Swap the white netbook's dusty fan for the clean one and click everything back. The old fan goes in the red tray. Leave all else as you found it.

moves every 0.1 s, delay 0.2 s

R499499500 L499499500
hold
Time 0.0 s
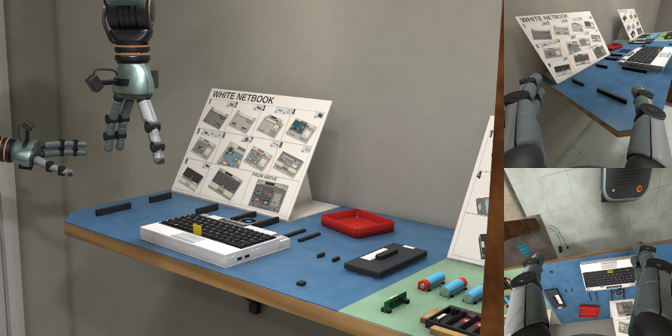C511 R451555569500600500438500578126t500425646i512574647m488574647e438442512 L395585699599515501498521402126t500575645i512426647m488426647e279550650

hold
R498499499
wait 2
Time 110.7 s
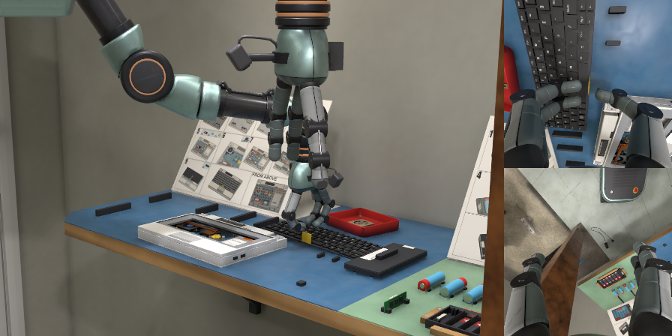C511 R513538462500600500480500598126t500425646i512574647m488574647e475427416 L530605618503600507428507431017t500518630i512484630m488484630e452526600

hold
L499506501
L498512501501500501500
L498513502
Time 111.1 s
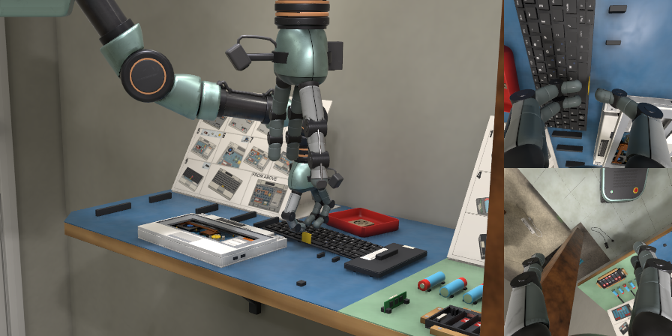C511 R513539462500600500480500598126t500425646i512574647m488574647e475426417 L530606618503600507428507431017t500518630i512484630m488484630e452525601

L499511501
L498507501
hold
hold
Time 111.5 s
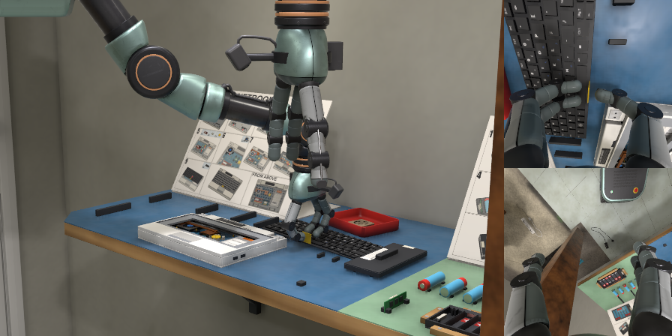C511 R513539462500600500480500598126t500425646i512574647m488574647e475426417 L529611618501600508428507431017t500518630i512484630m488484630e455524601

hold
Lt500495500i500505500m500505500
hold
Lt500495500i500505500m500505500
Lt500496500i500505500m500505500
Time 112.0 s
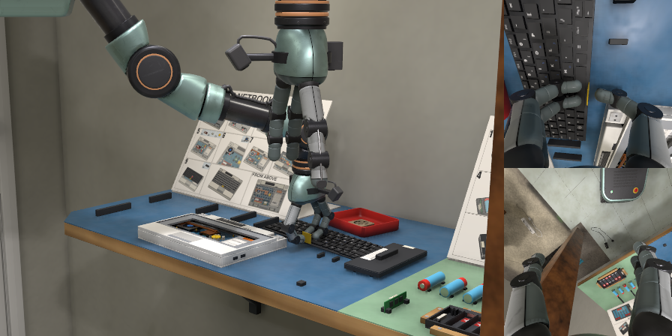C511 R513539462500600500480500598126t500425646i512574647m488574647e475426417 L529611618502600508428507431013t500516630i512486630m488486630e455524601

Lt500497500i500505500m500505500
Lt500497500i500505500m500505500
Lt500496500i500505500m500505500
Lt500496500i500504500m500504500
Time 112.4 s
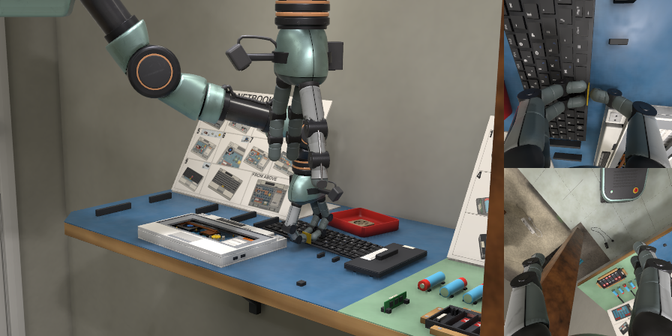C511 R513539462500600500480500598126t500425646i512574647m488574647e475426417 L529611618502600508428507431003t500511630i512491631m488491631e455524601

L499490500t500500499i500500499m500501499
L499474500t500495496i500504497m500504497
L495464500501500499500t500489491i500509493m500509493
L488465500502500497500t500485489i500513492m500512492
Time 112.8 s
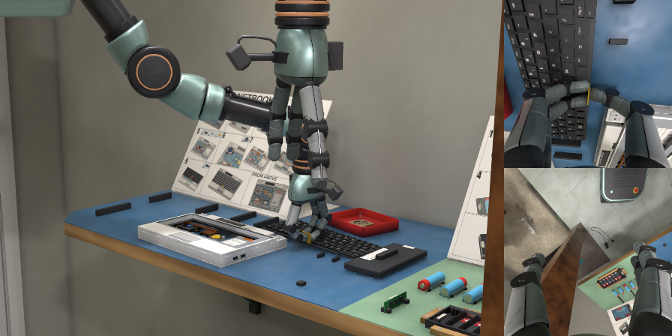C511 R513539462500600500480500598126t500425646i512574647m488574647e475426417 L530608618502600508428507431000t500510630i512493631m488493631e453525600

L477472500504500494500t500486490i500512493
L464484500508501491500m500512494
L455492500510501489500t500486490
L448496500510500488500
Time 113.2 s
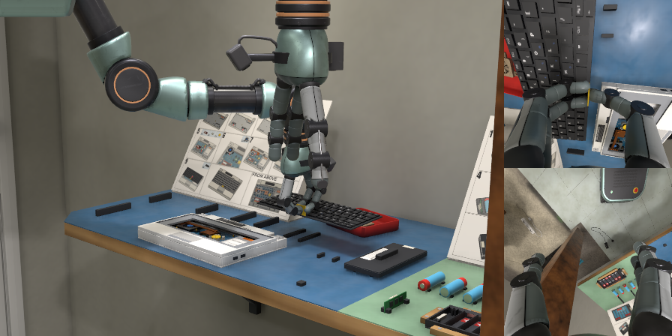C511 R513539462500600500480500598126t500425646i512574647m488574647e475426417 L521595618510598515429518432000t500508629i512495630m488495630e436533595

L445497500508500490500m500511493
L445499501502500496500
L449502503496500503500
L450505503490500509500
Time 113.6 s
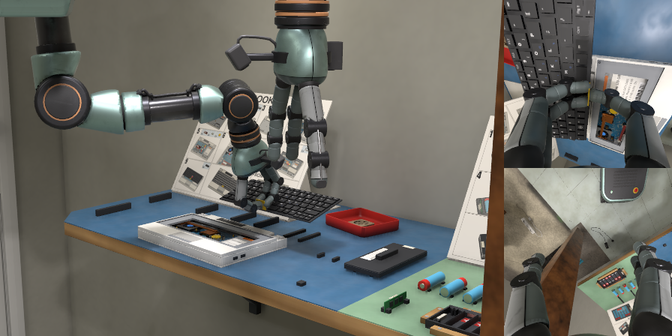C511 R513538462500600500480500598126t500425646i512574647m488574647e475426417 L501593617523594525432534435000t500508629i512495630m488495630e407537587

L454506503488500512500
L459508503488500512500
L468511502490500509500
L480516501494500505500
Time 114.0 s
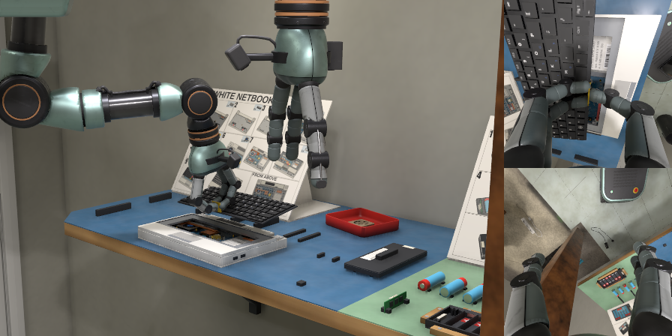C511 R513538462500600500480500598126t500425646i512574647m488574647e476426417 L480596618511599511429516432000t500508629i512495630m488495630e394535598

L491515500498500502500
L497508500
hold
hold
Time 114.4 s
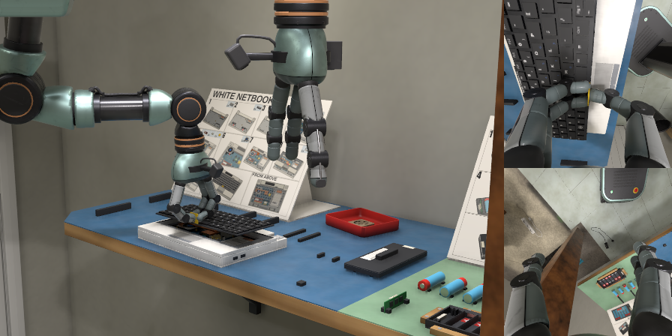C511 R513538462500600500480500598126t500425646i512574647m488574647e476426417 L472602618504600504428505431000t500508629i512495630m488495630e392535602

hold
hold
hold
hold
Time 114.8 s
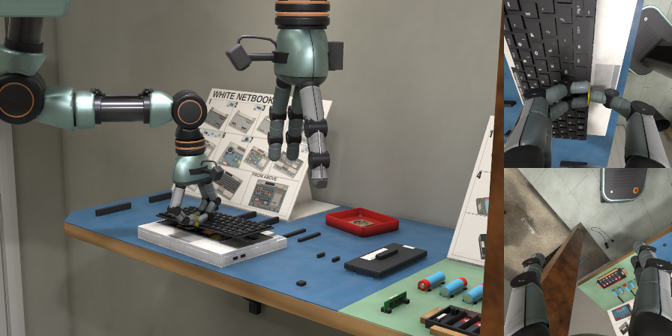C511 R513539462500600500480500598126t500425646i512574647m488574647e476426417 L473602618504600504428505431000t500508629i512495630m488495630e392535602

hold
hold
L499505501501501501500
L499510501
L499510501501500500500
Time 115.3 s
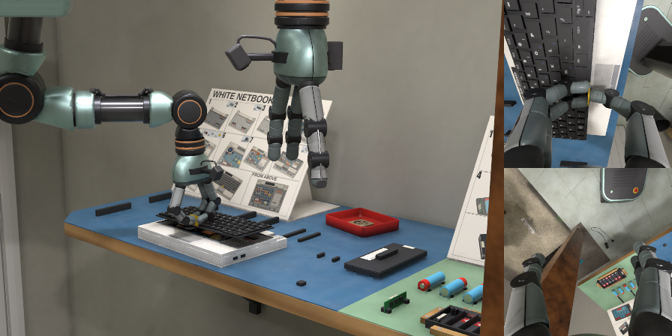C511 R513538462500600500480500598126t500425646i512574647m488574647e476426417 L473603618503600504428505431000t500508629i512495630m488495630e393535601

L499508501
L499504500
hold
hold
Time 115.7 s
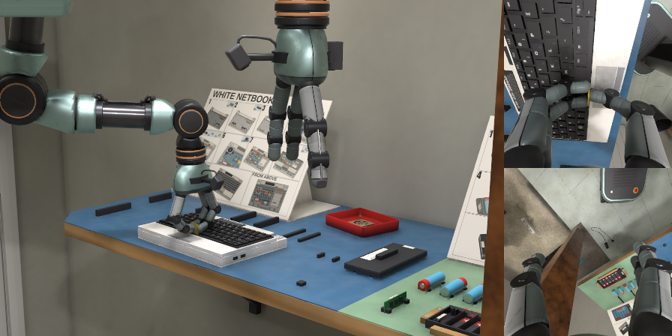C511 R513538462500600500480500598126t500425646i512574647m488574647e476426417 L473607618503600505428506431000t500508629i512495630m488495630e394535601

Lt500489493i500508496m500509495
Lt500496498i500503499m500503499
Lt500501500i500499500m500499500
Lt500502500i500498500m500498500
Lt500503500i500497500m500497500
Lt500504500i500496500m500496500
Lt500506500i500494500m500493500
Lt500503500m500495500
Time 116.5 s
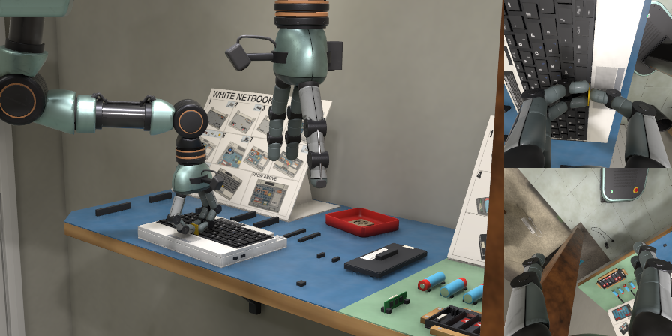C511 R513539462500600500480500598126t500425646i512574647m488574647e476426417 L473607618503600505428506431002t500511629i512492630m488492630e394535600

hold
hold
L499498501
L499488501
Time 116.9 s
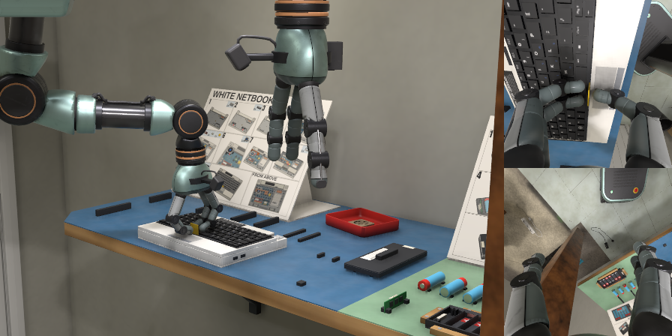C511 R513538462500600500480500598126t500425646i512574647m488574647e476426417 L473607618503600505428506431011t500515630i512487630m488487631e394535600

L500479502
L505482506
L511491511
L518498517500500499500
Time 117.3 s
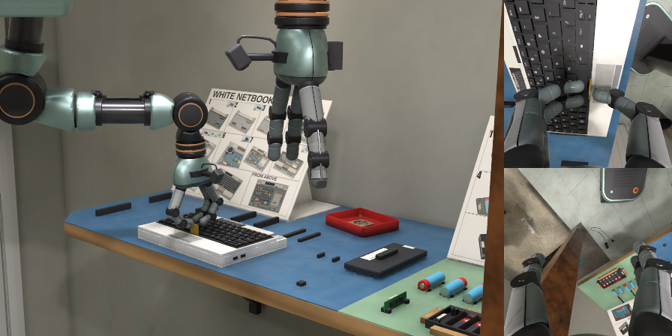C511 R513538462500600500480500598126t500425646i512574647m488574647e476426417 L473601618503600505428506431011t500515630i512487630m488487631e394535602

L521504521
L515512516499500499500
L507517508
L502516503500500499500
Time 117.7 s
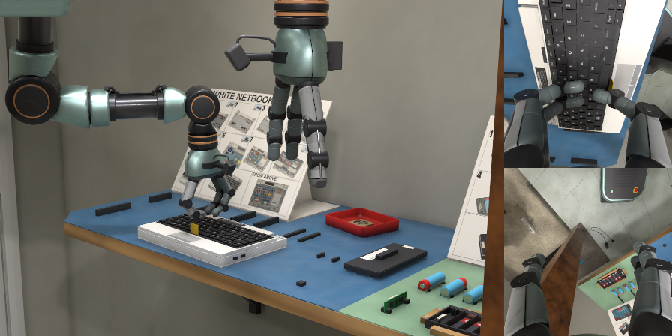C511 R513539462500600500480500598126t500425646i512574647m488574647e476426417 L481601626504600505428506431011t500515630i512487630m488487631e401536609

L499512500
L499511500
L499512501
L499511500
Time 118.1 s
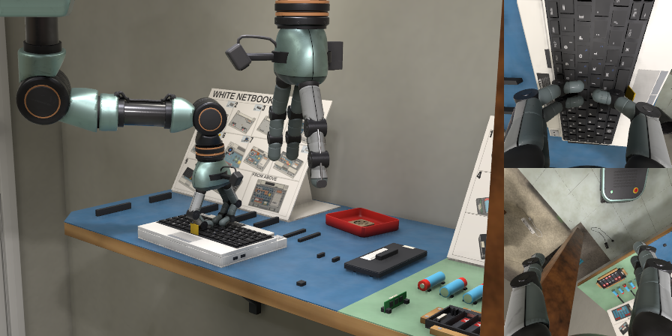C511 R513538462500600500480500598126t500425646i512574647m488574647e476426417 L482607627505600505428507431010t500514628i512487630m488487630e403536609

L499511500t500502503i500499501m500499501
Lt500502504i500499502m500499502
Lt500502505
L498508500t500507505i500493502m500493502
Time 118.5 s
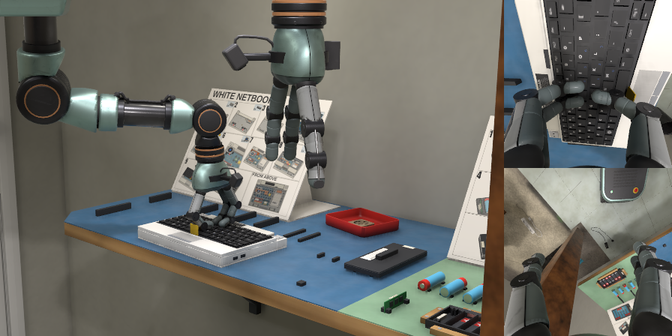C511 R513538461500600500480500598126t500425646i512574647m488574647e476426417 L482608627505600504428506431009t500514627i512487629m488488629e403536609

L499494500t500518505i500482502m500482502
L498476500t500529507i500471506m500471506
L495459499503500497500t500535509i500477508m500476508
L490450497505500495500t500518506i500488506m500488506
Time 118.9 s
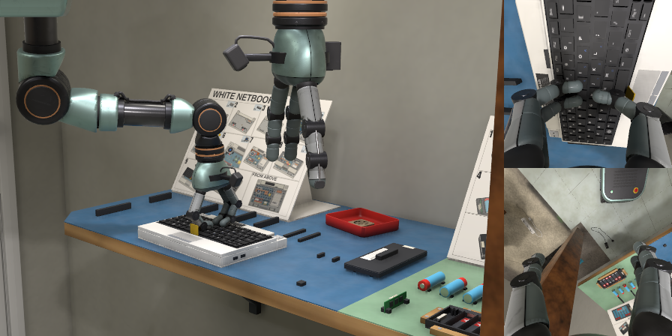C511 R513539462500600500480500598126t500425646i512574647m488574647e476426417 L482605627504600504428506431028t500523631i512478631m488478631e402536610

L483456494508500492500t500501502i500498503m500498503
L479467493510500489500t500492499
L477475492511500487500t500492499
L477479491512500486500t500497500
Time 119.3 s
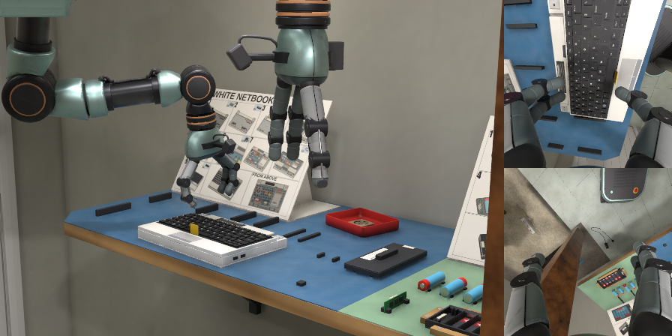C511 R513538462500600500480500598126t500425646i512574647m488574647e475426417 L478587625514598513429519432066t500544638i512461638m488461638e389533606

L479483492512500487500
L482486494511499490500
L488491497507500494500
L496497500502500498500
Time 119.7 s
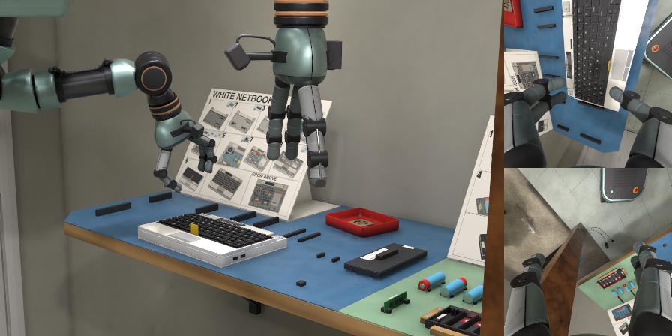C511 R513538462500600500480500598126t500425646i512574647m488574647e476426417 L469577621533589532436546439061t500539637i512462638m488462638e371526587

hold
L499501502
hold
hold
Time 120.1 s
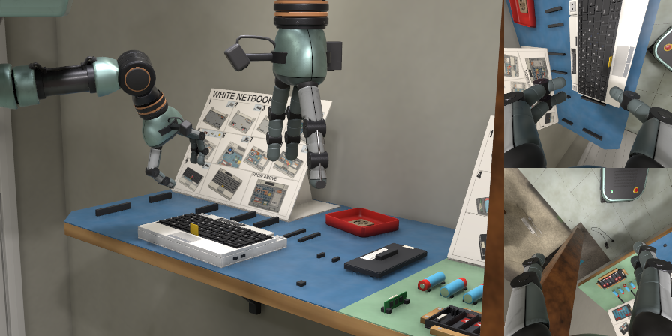C511 R513538462500600500480500598126t500425646i512574647m488574647e476426417 L468576621535588533436548439061t500539637i512462638m488462638e370525585

hold
hold
hold
hold
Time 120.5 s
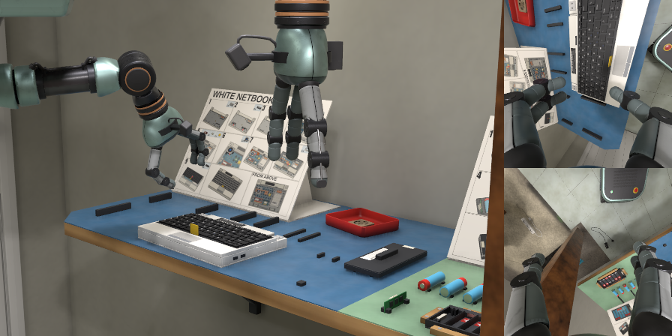C511 R513538462500600500480500598126t500425646i512574647m488574647e476426417 L468576621534588533436548439061t500539637i512462638m488462638e370525585

hold
hold
hold
hold
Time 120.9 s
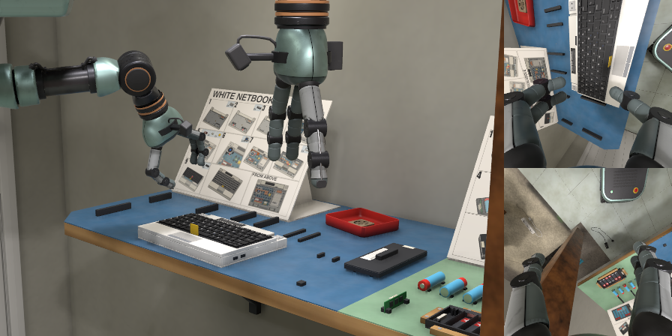C511 R513538462500600500480500598126t500425646i512574647m488574647e476426417 L468577621534588533436548439061t500539637i512462638m488462638e370525585

hold
hold
hold
